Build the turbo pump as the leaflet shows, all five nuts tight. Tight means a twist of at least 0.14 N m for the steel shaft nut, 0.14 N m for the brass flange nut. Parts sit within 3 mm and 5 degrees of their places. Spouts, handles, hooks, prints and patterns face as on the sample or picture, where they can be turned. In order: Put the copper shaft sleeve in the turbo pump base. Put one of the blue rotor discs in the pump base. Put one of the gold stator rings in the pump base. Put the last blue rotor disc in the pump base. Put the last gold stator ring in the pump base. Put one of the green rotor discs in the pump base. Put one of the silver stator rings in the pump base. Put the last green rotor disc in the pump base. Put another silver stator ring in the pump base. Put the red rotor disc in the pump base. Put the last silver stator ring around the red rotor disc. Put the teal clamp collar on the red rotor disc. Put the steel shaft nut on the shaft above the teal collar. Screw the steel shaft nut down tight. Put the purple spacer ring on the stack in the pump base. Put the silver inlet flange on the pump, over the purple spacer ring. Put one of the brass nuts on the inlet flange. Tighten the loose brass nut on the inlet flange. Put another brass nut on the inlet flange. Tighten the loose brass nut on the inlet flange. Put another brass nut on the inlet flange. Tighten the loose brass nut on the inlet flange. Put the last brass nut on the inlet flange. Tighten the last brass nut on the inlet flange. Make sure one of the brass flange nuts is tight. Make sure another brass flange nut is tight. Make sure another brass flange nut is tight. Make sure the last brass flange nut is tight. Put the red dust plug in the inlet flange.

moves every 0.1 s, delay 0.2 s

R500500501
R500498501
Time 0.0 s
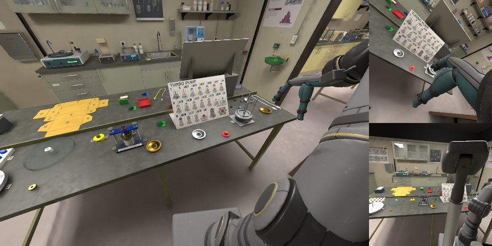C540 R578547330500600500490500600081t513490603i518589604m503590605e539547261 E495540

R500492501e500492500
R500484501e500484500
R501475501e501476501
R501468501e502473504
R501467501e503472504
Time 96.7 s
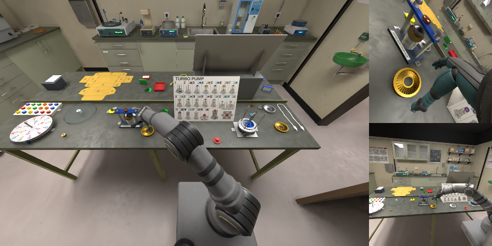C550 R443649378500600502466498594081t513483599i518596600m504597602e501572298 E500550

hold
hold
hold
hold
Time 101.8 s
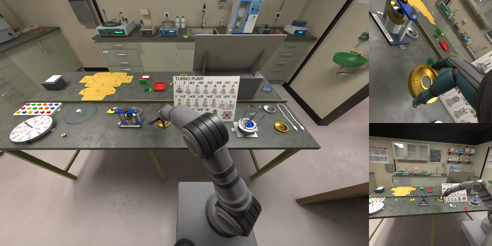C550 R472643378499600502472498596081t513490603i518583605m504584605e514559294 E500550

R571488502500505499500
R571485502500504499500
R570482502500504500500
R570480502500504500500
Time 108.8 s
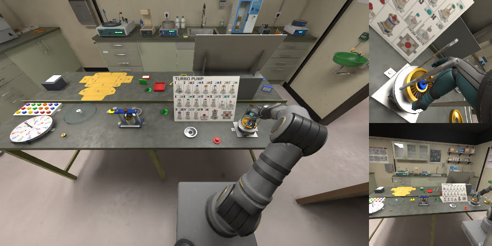C550 R606645383500600502500498600081t512485601i518594601m503594603e572562297 E500550

R500493501
R500480501
R500462501
R500445500
R500434499501500500500
R500429500
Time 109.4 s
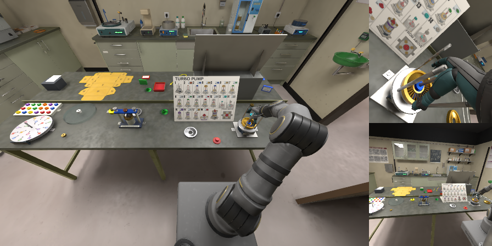C550 R606640383500600502500498600081t512485601i518594601m503594603e570560296 E500550

R489438500501498500500
R471457500500495500500
R450480501500491500500
R437498501500488501500
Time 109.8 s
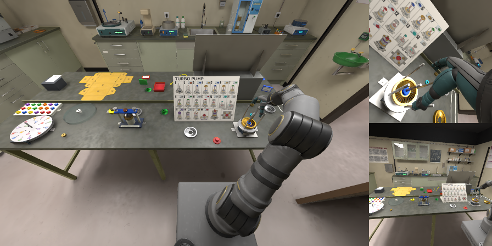C550 R605618383500600503500497600081t512485601i518594601m503594603e565555293 E500550

R431509502500487501500
R430512503500487501500
R429511505500488500500
R429507507500488500500
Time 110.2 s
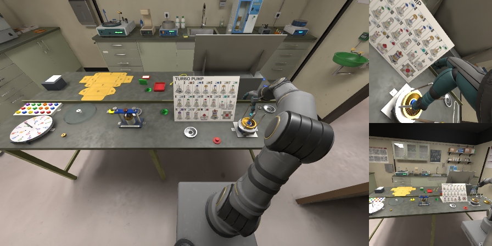C550 R587614383499600503488497599081t512485601i518594601m503594603e558551288 E500550

R430505504500489500500
R431506496500491500500
R431508487500493501500
R432510480500494501500
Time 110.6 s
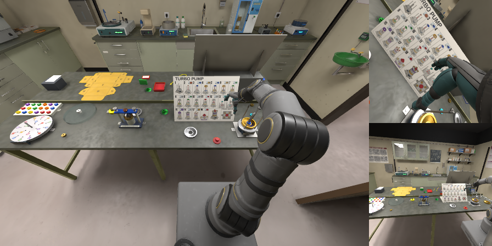C550 R564617385499600503475497597081t512485601i518594601m503594603e553549287 E500550

R433510477500495501500
R434511476500495500500
R434511476500495500500
R434511476500494500500
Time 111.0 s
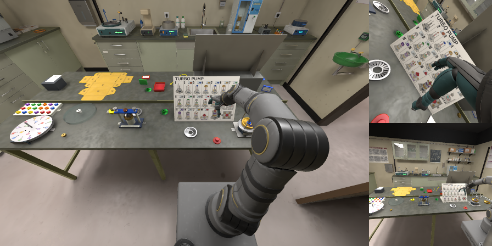C550 R541620379498600503468496595081t512485601i518594601m503594603e547547281 E500550

R434512475500494501500
R434512475500494501500
R433512475500495501500
R434511476500495500500
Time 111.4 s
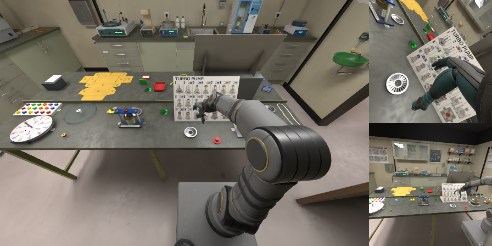C550 R519624371498600503462496592081t512485601i518594601m503594603e542545276 E500550

R433511476500495500500
R434511476500495500500
R433511476500495501500
R433511476500495501500
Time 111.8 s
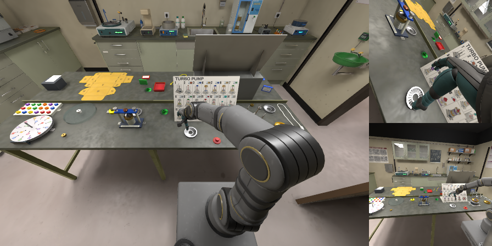C550 R497628363498600503457496590081t512485601i518594601m503594603e539545276 E500550

R433511476501495501500
R434511476501495501500
R434511476501495501500
R435511476500495501500
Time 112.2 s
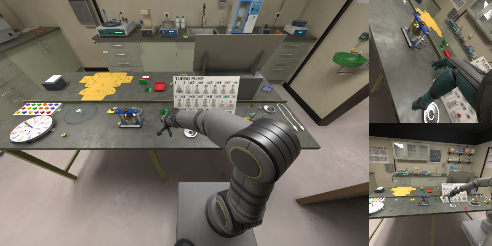C550 R475632355498600503451496587081t512485601i518594601m503594603e534546279 E500550

R440510478500495501500
R450509481500496501500
R466506487
R482503493
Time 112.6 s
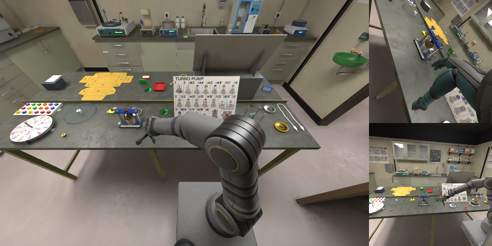C550 R453635347497600504446495584081t512485601i518594601m503594603e525550284 E500550

hold
hold
hold
R501499500500499500500
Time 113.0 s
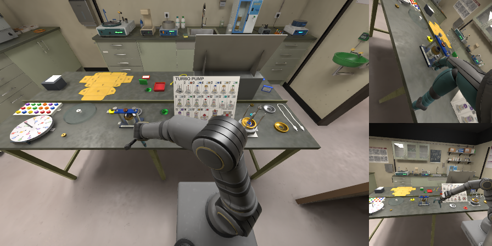C550 R444637343496600504445495583081t512485601i518594601m503594603e520552285 E500550

hold
hold
B500503500
B500507500
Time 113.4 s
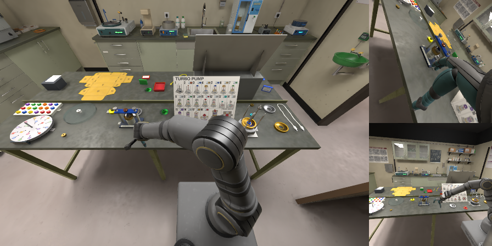C550 R444637343496600504444495583081t512485601i518594601m503594603e520552285 E500550

B500512500
R500500501 B501515500
B501519500
B501522500
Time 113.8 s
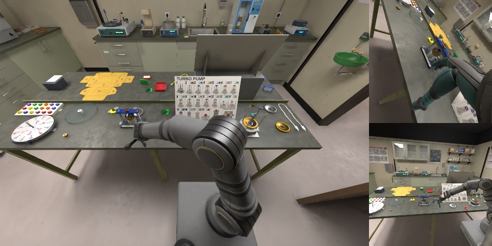C550 R444637343496600504444495583081t512485601i518594601m503594603e521552285 E500550

B501526499
B501530499
B501534499
B501537500
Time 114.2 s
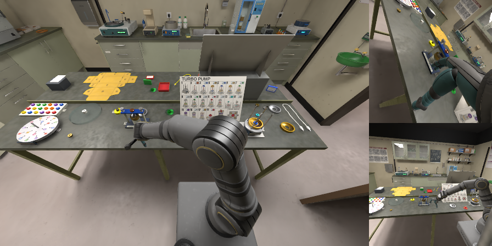C550 R444637343496600504444495583081t512485601i518594601m503594603e521552285 E500550

B501541500
B501544500
B501547499
B502550499
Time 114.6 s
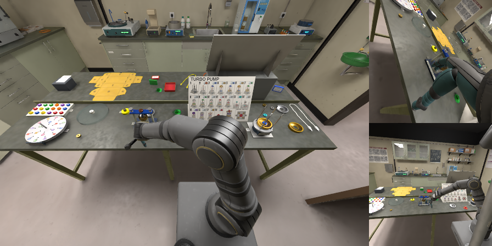C550 R444637343496600504444495583081t512485601i518594601m503594603e522552285 E500550

B502554499
B502557500
B502559499
B502562499
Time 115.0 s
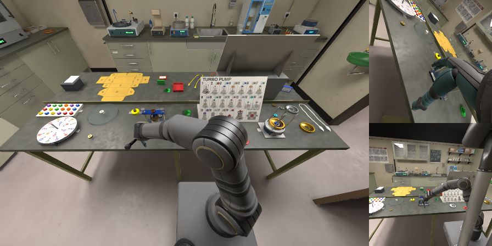C550 R444637343496600504444495583081t512485601i518594601m503594603e523552285 E500550

B502564499
B502567500
B502569499
B502572499
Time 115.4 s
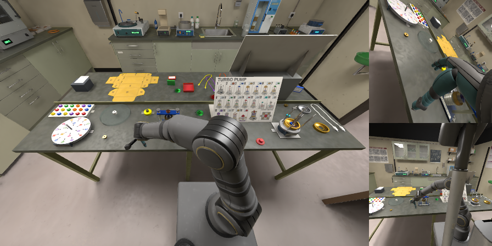C550 R444637343496600504444495583081t512485601i518594601m503594603e523552285 E500550

B502573499
B503575499
B503576499
B503578499
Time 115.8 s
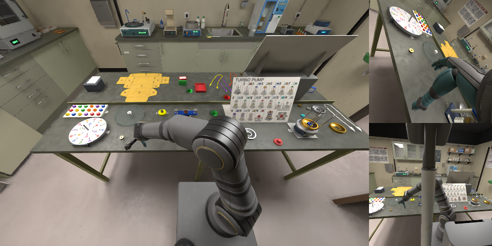C550 R444637343496600504444495583081t512485601i518594601m503594603e524552285 E500550

B502579499
B502581499
B502581499
B503582499
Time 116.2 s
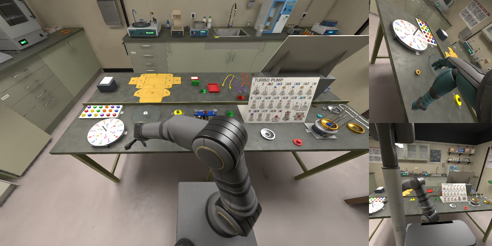C550 R444637343496600504444495583081t512485601i518594601m503594603e524552285 E500550

B503582499
B503583499
B502583499
B502583499
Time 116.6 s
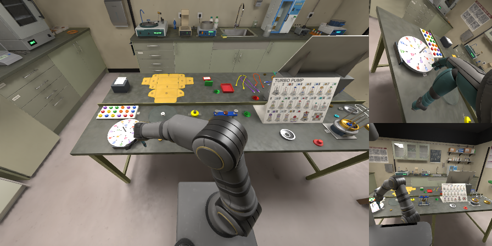C550 R444637343496600504444495583081t512485601i518594601m503594603e524552285 E500550

B503583499
B503582499
B503582499
B502581499
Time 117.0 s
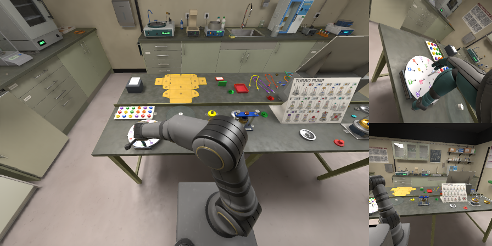C550 R444637343496600504444495583081t512485601i518594601m503594603e524552285 E500550

B502580499
B502578499
B503577499
B503576499
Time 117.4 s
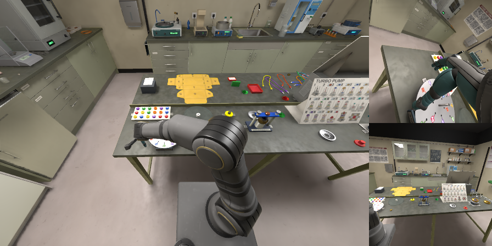C550 R444637343496600504444495583081t512485601i518594601m503594603e524552285 E500550

B502575499
B502573499
B502571500
B502568500
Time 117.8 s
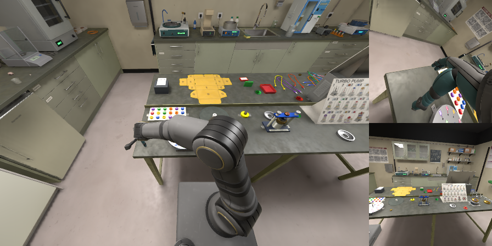C550 R444637343496600504444495583081t512485601i518594601m503594603e524552285 E500550

B502566499
B502564499
B502561499
B502558499
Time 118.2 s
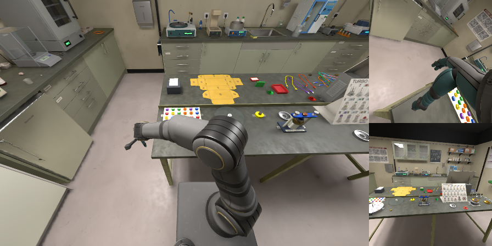C550 R444637343496600504444495583081t512485601i518594601m503594603e523552285 E500550

B502555499
B502553500
B502550500
B501547499
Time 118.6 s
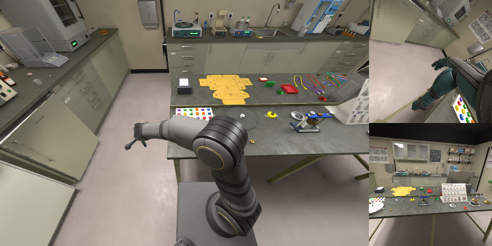C550 R444637343496600504444495583081t512485601i518594601m503594603e523552285 E500550

B501543499
B501539499
B502536500
B501533500
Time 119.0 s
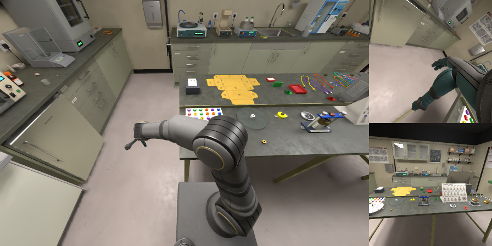C550 R444637343496600504444495583081t512485601i518594601m503594603e522552285 E500550

B501529500
B500525500
B501521500
B501517500
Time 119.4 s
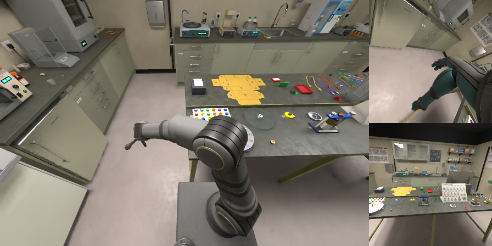C550 R444637343497600504444495583081t512485601i518594601m503594603e522552285 E500550

B501514499
B500510499
B500506500
hold
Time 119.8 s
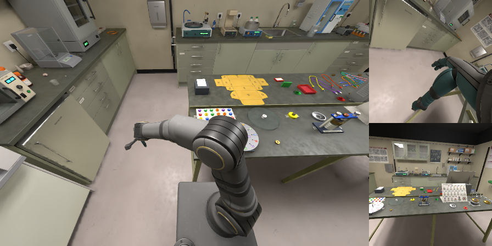C550 R444637343496600504444495583081t512485601i518594601m503594603e521552285 E500550

hold
hold
hold
hold
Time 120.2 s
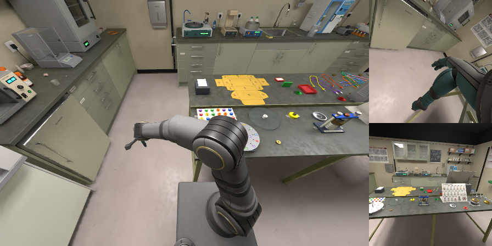C550 R444637343496600504444495583081t512485601i518594601m503594603e520552285 E500550

B500502498
B500505493
B500511485
B501516477
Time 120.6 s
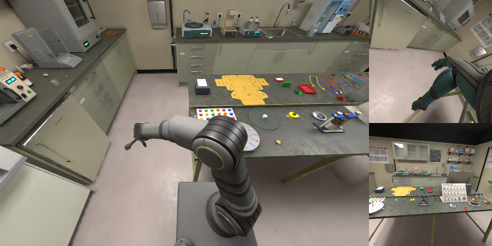C550 R444637343496600504444495583081t512485601i518594601m503594603e520552285 E500550

B501522470
B501527463
B501532456
B502536450
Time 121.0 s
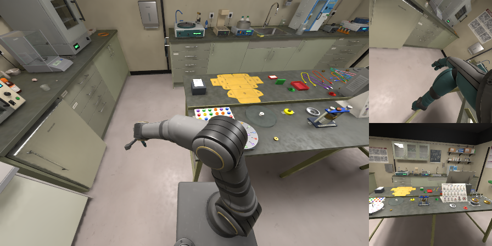C550 R444637343496600504444495583081t512485601i518594601m503594603e521552285 E500550

B503540444
B503545438
B503549432
B504552427
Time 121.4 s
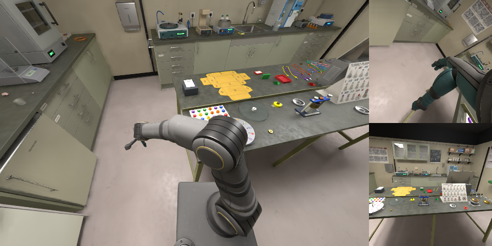C550 R444637343496600504444495583081t512485601i518594601m503594603e521552285 E500550

B505555423
B505558420
B505560416
B505562413
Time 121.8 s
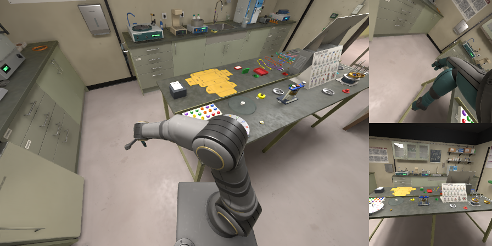C550 R444637343496600504444495583081t512485601i518594601m503594603e522552285 E500550

B506564411
B506565410
B506566409
B506566408
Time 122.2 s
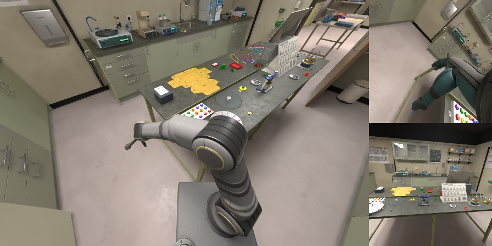C550 R444637344496600504444495583081t512485601i518594601m503594603e522552285 E500550

B506566408
B506564409
B506563411
B506562414
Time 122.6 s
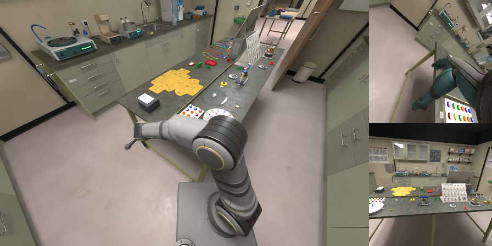C550 R444637344496600504444495583081t512485601i518594601m503594603e522552285 E500550

B505561416
B505558419
B504555423
B504551428
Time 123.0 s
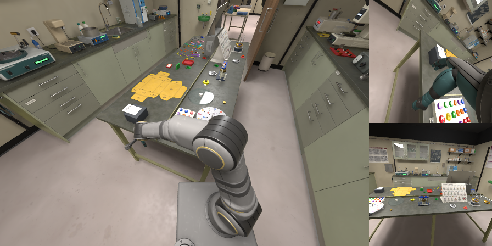C550 R444637343496600504444495583081t512485601i518594601m503594603e522552285 E500550

B503548433
B503544439
B503540444
B502536450
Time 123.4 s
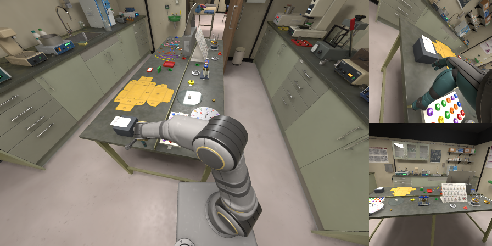C550 R444637343496600504444495583081t512485601i518594601m503594603e522552285 E500550

B502531457
B501526464
B501521471
B500516478
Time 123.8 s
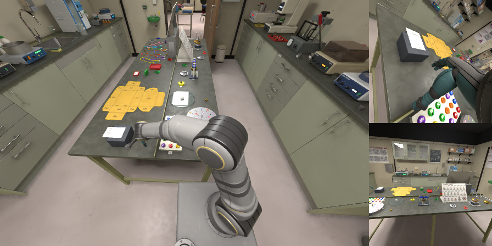C550 R444637343496600504444495583081t512485601i518594601m503594603e521551285 E500550

B500510486
B500505493
B500504498
B500507500
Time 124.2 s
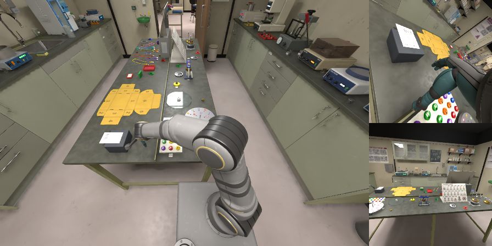C550 R444637343496600504444495583081t512485601i518594601m503594603e521551285 E500550

B500514500
B500522500
B500529501
B500536501
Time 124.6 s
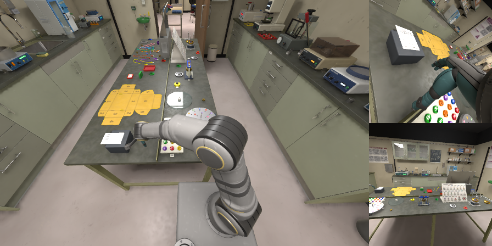C550 R444637343496600504444495583081t512485601i518594601m503594603e520552285 E500550

B500542501
B500548500
B500552500
B500558500
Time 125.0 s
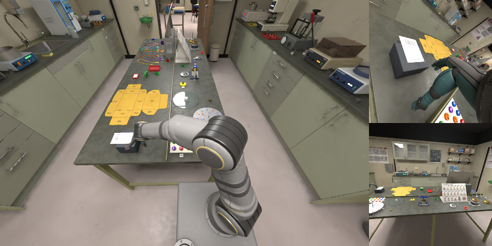C550 R444637343496600504444495583081t512485601i518594601m503594603e522552285 E500550

B500562501
B500567501
B500570501
B500574501
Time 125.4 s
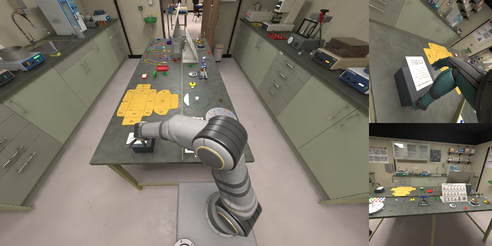C550 R444637343496600504444495583081t512485601i518594601m503594603e523552285 E500550

B500576501
B500578501
B500579501
B500579501
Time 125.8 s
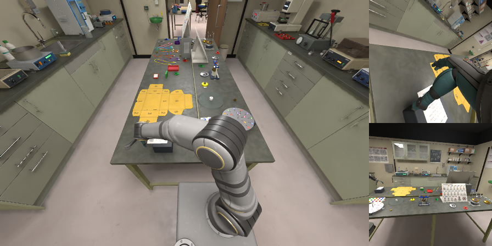C550 R444637343496600504444495583081t512485601i518594601m503594603e524552285 E500550

B500579501
B500578501
B500577501
B500575500
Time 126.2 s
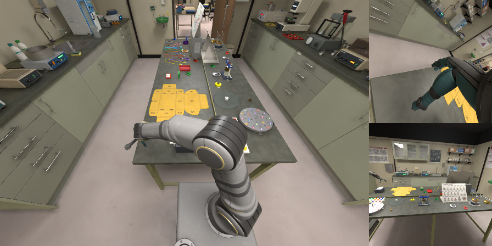C550 R444637343496600504444495583081t512485601i518594601m503594603e524552285 E500550

B500573500
B500570501
B500566501
B500561501
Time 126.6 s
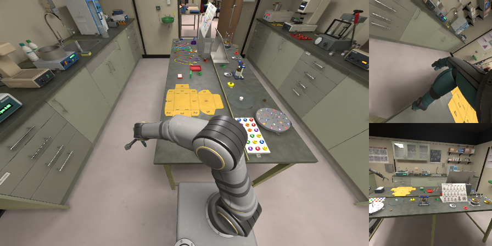C550 R444637343496600504444495583081t512485601i518594601m503594603e524552285 E500550

B500556500
B500551501
B500546501
B500540501
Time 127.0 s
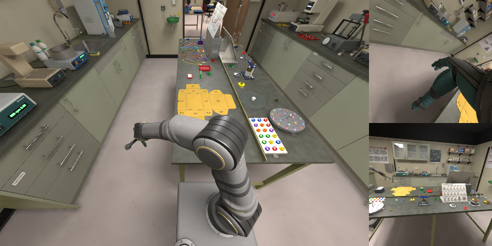C550 R444637343496600504444495583081t512485601i518594601m503594603e523552285 E500550

B500533500
B500526500
B500520500
B500513500
